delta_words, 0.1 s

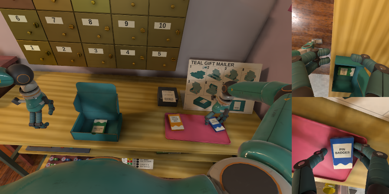R 405 631 528, 0 100 0, 96 0 28, 66, tips 0 -42 146, 12 41 147, -12 41 147. L -411 520 420, 0 100 0, -5 0 100, 46, tips 0 32 130, 12 -31 130, -12 -31 130. Base. Camera 651, 3 66 75, 100 -4 0

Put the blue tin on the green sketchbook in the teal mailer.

R right 2 away 1 tipaway 0 close 9t500504500i500496500m500496500 L right 0 open 1t500500500i500500500m500500500 B500500500
